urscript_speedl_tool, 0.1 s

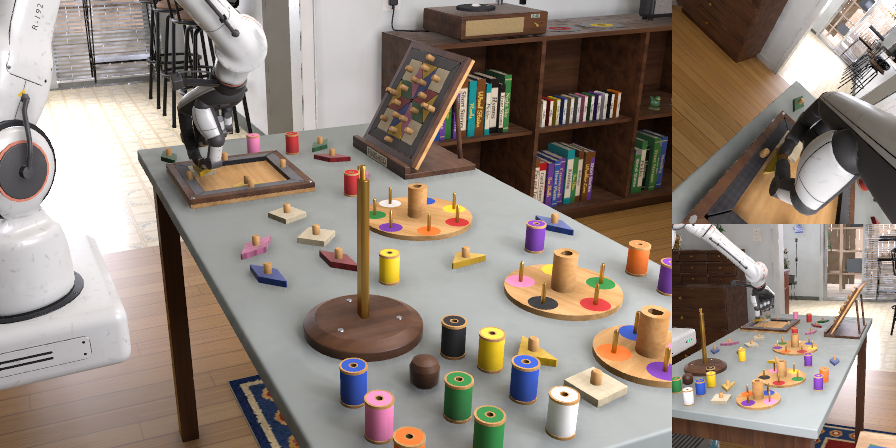R -262 449 1427, -3 100 4, -56 -5 83, 0, tips 24 50 154, 26 78 157, 9 64 89, -14 62 79, -31 59 73. Base. Camera 1246, -1 37 93, 100 1 0

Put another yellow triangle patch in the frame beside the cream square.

speedl(in_tool([0.006, 0.001, 0.018, -0.07, -0.01, 0.08]), a=5)
rq_move(255)
set_thumb([0.000, 0.000, 0.000])
set_index([0.000, 0.000, 0.000])
set_middle([0.000, 0.000, 0.000])
set_ring([0.000, 0.000, 0.000])
set_little([0.000, 0.000, 0.000])
set_base([0.000, 0.000, 0.00])
